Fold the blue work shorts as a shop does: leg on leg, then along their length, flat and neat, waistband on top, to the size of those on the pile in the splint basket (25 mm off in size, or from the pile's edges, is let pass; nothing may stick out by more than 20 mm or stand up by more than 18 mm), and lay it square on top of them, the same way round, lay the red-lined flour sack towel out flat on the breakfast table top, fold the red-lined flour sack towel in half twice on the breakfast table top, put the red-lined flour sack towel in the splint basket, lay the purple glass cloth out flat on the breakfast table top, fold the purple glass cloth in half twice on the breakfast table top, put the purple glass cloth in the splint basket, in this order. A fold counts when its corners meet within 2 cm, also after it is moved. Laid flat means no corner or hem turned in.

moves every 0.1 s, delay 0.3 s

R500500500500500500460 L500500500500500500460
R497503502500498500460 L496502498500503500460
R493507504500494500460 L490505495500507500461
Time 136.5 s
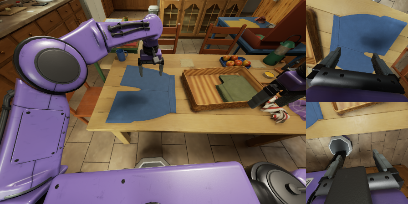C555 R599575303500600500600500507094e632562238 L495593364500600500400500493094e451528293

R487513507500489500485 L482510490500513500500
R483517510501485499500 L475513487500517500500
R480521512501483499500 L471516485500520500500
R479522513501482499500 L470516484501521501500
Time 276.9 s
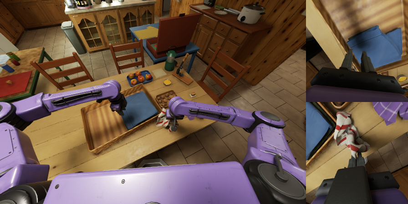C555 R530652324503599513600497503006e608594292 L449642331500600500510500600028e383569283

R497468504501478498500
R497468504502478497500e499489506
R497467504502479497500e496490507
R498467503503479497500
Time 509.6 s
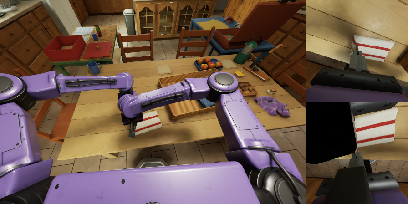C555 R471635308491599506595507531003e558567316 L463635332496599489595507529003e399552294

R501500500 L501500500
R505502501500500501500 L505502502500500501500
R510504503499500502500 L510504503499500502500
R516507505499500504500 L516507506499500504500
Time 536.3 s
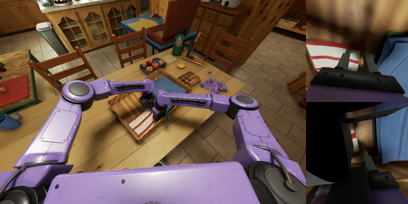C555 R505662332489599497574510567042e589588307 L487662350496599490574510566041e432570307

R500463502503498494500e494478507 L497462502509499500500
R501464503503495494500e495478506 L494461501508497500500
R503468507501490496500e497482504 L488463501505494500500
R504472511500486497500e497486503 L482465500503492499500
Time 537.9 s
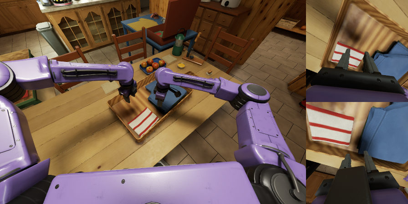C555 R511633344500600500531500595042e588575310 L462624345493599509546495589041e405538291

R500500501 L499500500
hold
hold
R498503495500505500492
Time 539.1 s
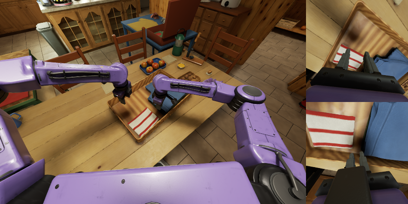C555 R508641339500600501547499588018e587577311 L457622342491599511540494592041e401536288

R491540488500513501500e492520499
R496534494500508501500e494519498
R499526497e495516498
R500518500500501500500e498511498
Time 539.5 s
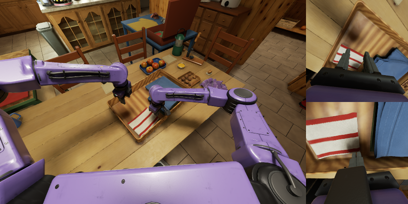C555 R504654333500600500566500575003e583582311 L457622342491599511540494592041e401536288

R500516500
R500513500
R500510500
R500507500
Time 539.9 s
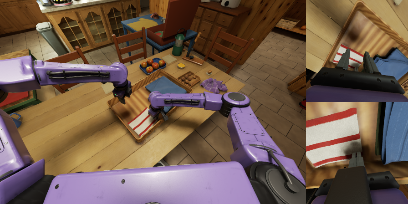C555 R503663331500600500570500572003e582587310 L457622342491599511540494592041e401536288

R500506499
R500504500
hold
R500502500
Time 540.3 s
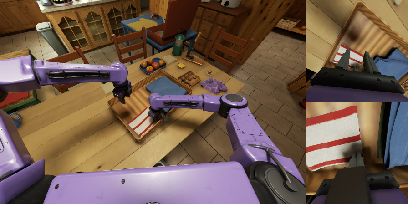C555 R503666332500600500569500572003e581589310 L457622342491599511540494592041e401536288

L500500500
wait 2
R500498500
R500494500
R500491500
R500487500
R500479500500499500500e503492501
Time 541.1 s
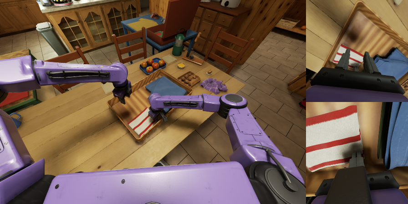C555 R503667332500600500569500572003e581590310 L457622342491599511540494592041e401536288

R501470501500496500500e505488501
R503464503500493500500e507485501
R505463506500490500500e508482501
R507464508500489500500e507482501
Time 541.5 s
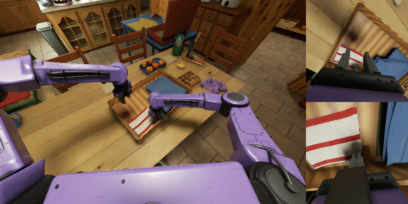C555 R503662332500600500569500572003e582587311 L457622342491599511540494592041e401536288

R508465511500487500500e508482500
R509467513500486500500e506484500
R510469515500484500500e506489499
R511472517500482500500
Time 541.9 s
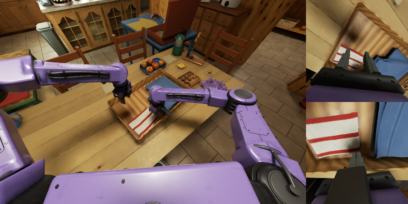C555 R504650333500600500561500579003e584582311 L457622342491599511540494592041e401536288

R512475518500482500500
R511481516500485499500
R508486513500489499500
hold
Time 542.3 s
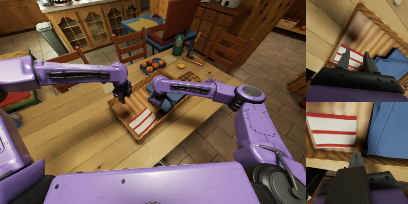C555 R507640337500600500548500588003e587577310 L457622342491599511540494592041e401536288

R502497503500497500500
hold
hold
hold
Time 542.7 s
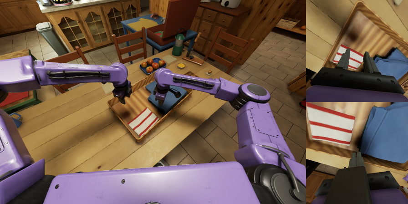C555 R511633343500600500532500595003e588575310 L457622342491599511540494592041e401536288

B499500499
B491500489
B477501472
R501499498 B461502452
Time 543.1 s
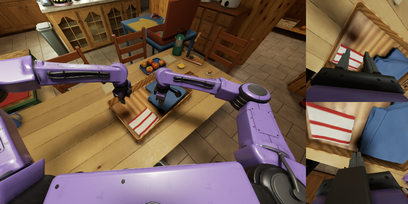C555 R511633343500600500531500595003e588575310 L457622342491599511540494592041e401536288

R503497495 L504496495 B450503438
R504497495 B445503433
R501499498500501500500 B448503436
B457502448
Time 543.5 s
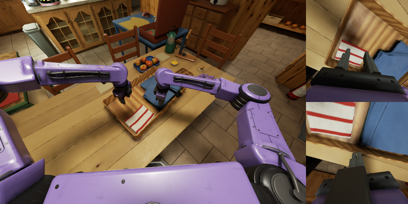C556 R511634343500600500531500595003e587575313 L457623341491599510540494592041e400536287

B472501466
L497503503 B488501485
R498501503 B498501491
R498502503500499500500 L498502503 B502501485
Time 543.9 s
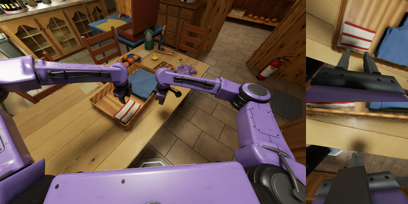C555 R511633344500600500532500595003e586575314 L457622342491599511540494592041e399536290

L499501502 B501501471
R502499499 B500501458
B499501448
L503499499 B500501439
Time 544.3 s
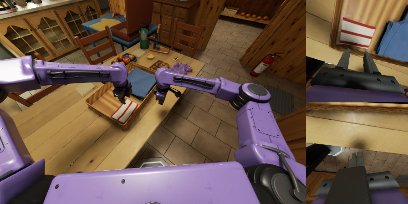C555 R511634343500600500531500595003e588575310 L457622341491599510540494592041e401536286

B500501431
R500501500 B500501424
R501500500500501500500 B500501419
B500501416
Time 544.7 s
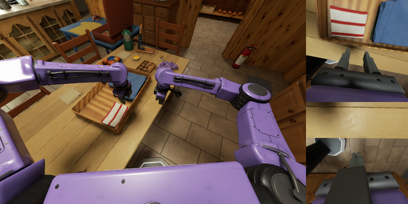C555 R511633343500600501531499595003e586575313 L457622342491599511540494592041e399536286

B500501414
R500500499 B500501414
L500500500 B501501415
B501501419
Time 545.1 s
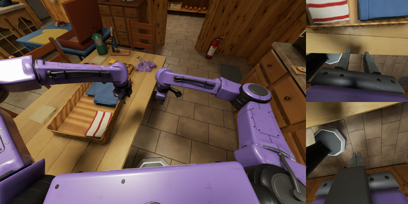C555 R511633343500600500532500595003e586575313 L457622342491599510540494592041e399536285

B501501424
R500500500 B500501431
B500501439
B500501448
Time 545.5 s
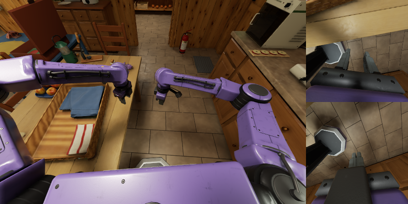C555 R511633343500600501532500595003e588575310 L457622342491599510540494592041e401536288

L498500499 B501501459
R498500500 L498500500 B501501470
L498500500 B501501482
hold
